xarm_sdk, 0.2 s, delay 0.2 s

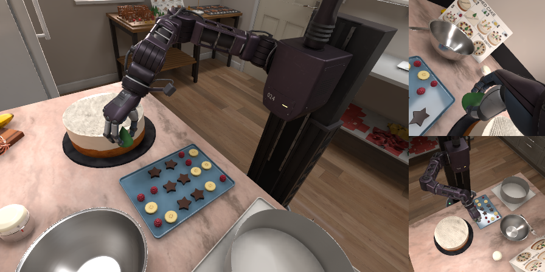R 616 -65 144, 3 1 -100, 95 31 3, 24, tips 13 21 104, 20 56 105, 5 59 105, -8 35 50, -18 34 45. Base. Camera 705 366 527, -47 -59 -66, -83 54 11
arm.set_servo_cartesian([616.2, -64.7, 143.6, 178.3, 0.0, 108.3])
arm.set_gripper_position(257)
arm.move_thumb(12.6, 20.5, 104.3)
arm.move_index(20.0, 56.4, 104.9)
arm.move_middle(5.4, 58.5, 105.0)
arm.move_ring(-8.2, 34.8, 49.7)
arm.move_little(-18.2, 34.3, 45.1)
base.move(0.0, 0.0, 0.0)

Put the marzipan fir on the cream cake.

arm.set_servo_cartesian([622.1, -176.0, 169.4, 178.2, -0.3, 95.0])
arm.set_gripper_position(103)
arm.move_thumb(12.6, 25.4, 103.5)
arm.move_index(19.8, 53.8, 104.1)
arm.move_middle(5.3, 55.6, 104.1)
arm.move_ring(-8.2, 34.9, 49.6)
arm.move_little(-18.1, 34.7, 44.6)
base.move(-0.1, 0.0, 0.0)
